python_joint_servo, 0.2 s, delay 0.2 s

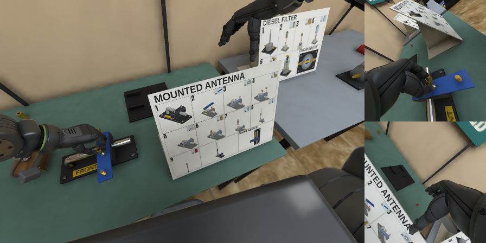R joints 141 71 -110 120 -77 72 -154, 440 -241 320, 0 1 -100, 91 42 0, 81, tips 13 -10 103, 18 89 104, 3 90 105, -11 90 102, -24 88 86. L joints 68 82 -72 140 89 -53 -6, 353 186 114, 0 0 -100, -46 89 -1, 7, tips 12 -28 104, 20 -48 105, 5 -48 105, -8 -36 47, -19 -35 43. Torso joints 711. Base. Head -14 55. Camera 123 -17 510, 56 -14 -82, -24 -97 0
right.servo_j([2.453, 1.232, -1.923, 2.090, -1.348, 1.260, -2.696])
right.gripper.move(0.081)
right.move_thumb(0.013, -0.010, 0.103)
right.move_index(0.018, 0.089, 0.104)
right.move_middle(0.003, 0.090, 0.105)
right.move_ring(-0.011, 0.090, 0.102)
right.move_little(-0.024, 0.088, 0.086)
left.servo_j([1.194, 1.434, -1.260, 2.452, 1.556, -0.920, -0.110])
left.gripper.move(0.007)
left.move_thumb(0.012, -0.028, 0.104)
left.move_index(0.020, -0.048, 0.105)
left.move_middle(0.005, -0.048, 0.105)
left.move_ring(-0.008, -0.036, 0.047)
left.move_little(-0.019, -0.035, 0.043)
torso.move(0.711)
base.move(0.000, 0.000, 0.000)
head.move(-0.243, 0.958)

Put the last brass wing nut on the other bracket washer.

left.servo_j([1.160, 1.449, -1.282, 2.457, 1.513, -0.865, -0.122])
left.gripper.move(0.000)
left.move_thumb(0.012, -0.043, 0.099)
left.move_index(0.018, -0.040, 0.102)
left.move_middle(0.005, -0.040, 0.102)
left.move_ring(-0.008, -0.035, 0.047)
left.move_little(-0.018, -0.036, 0.043)
